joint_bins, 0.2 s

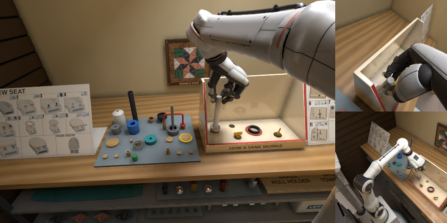R joints -15 -4 98 -60 93 72, 570 19 203, 17 14 -98, 24 -97 -10, 18, tips 22 48 176, 34 85 178, 8 89 178, -14 57 88, -30 57 80. Torso joints 357. Base. Camera -14 215 531, 84 1 -54, -2 -100 -5

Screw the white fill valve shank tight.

145 112 144 171 76 68 38 128 127 127 129 129 127 128 128 128 128 128 128 128 128 128 128 128 128 128
